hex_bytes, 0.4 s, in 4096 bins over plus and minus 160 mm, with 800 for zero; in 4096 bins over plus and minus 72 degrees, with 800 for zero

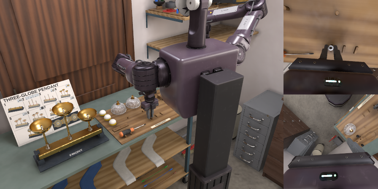R 374 569 1418, 6 100 -5, -100 6 4, 110. L 18 904 1300, 0 100 0, 81 0 58, 19. Base. Camera 933, -2 49 87, 100 4 0

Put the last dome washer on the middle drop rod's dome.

8008008008008008000008527334718038037BDFFF800800800
